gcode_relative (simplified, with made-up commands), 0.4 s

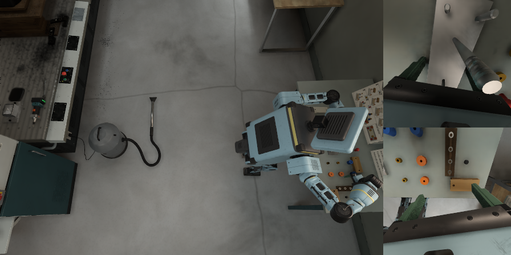R 439 -368 171, -1 0 -100, 24 -97 0, 110. L 478 -12 13, 1 0 -100, 100 0 1, 96. Base. Camera -657 -489 1793, -1 35 -94, 100 -3 -2

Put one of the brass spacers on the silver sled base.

T2 G91 G1 X0.0 Y-0.4 Z47.8
